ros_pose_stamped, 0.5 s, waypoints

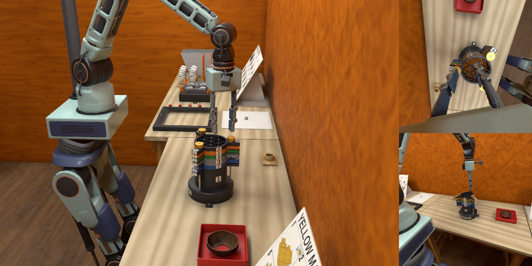R 490 -164 256, 0 0 -100, -93 -35 0, 44. Base. Camera 505 -1315 718, -7 92 -39, 100 7 -1
pose: {position: {x: 0.4904, y: -0.1641, z: 0.2556}, orientation: {x: 0.823, y: -0.568, z: 0.003, w: 0.000}}
gripper: {position: 0.0442}
base: {forward: 0.0000, left: 0.0000, turn_left: 0.000}

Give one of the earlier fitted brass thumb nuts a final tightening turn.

pose: {position: {x: 0.4644, y: -0.1788, z: 0.2600}, orientation: {x: 0.986, y: -0.165, z: 0.001, w: 0.000}}
